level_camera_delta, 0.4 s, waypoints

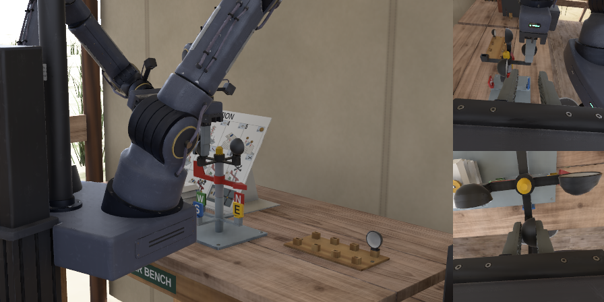R -61 306 1596, 0 100 0, 68 0 -74, 20. L -142 246 1689, 60 42 -68, -75 0 -66, 31. Base. Camera 533, 0 19 98, 100 0 0

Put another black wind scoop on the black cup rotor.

R500500500500500500518 L500500500 B500500500
